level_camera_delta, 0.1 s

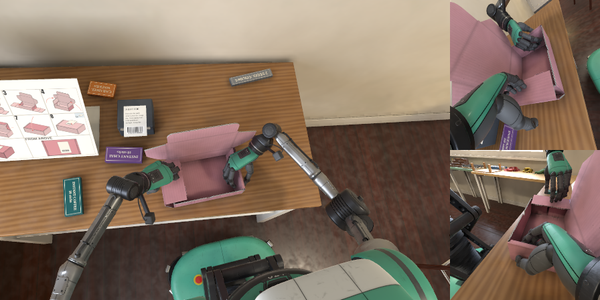R 182 1064 240, 5 81 -58, -98 -9 -20, 21, tips 19 28 123, 22 63 124, 4 65 125, -13 65 121, -29 65 110. L -75 1014 221, -6 100 6, -83 -2 -55, 74, tips 15 -2 124, 21 -91 126, 4 -91 125, -12 -92 122, -27 -92 108. Base. Camera 1105, 12 94 32, 99 -13 0

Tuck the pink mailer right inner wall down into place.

R503511500496502499502t497499501i500503501m500501500r500501500l501505500 L498512498496500503499t500500500i501499500m500502502r500500500l500499500 B500500500
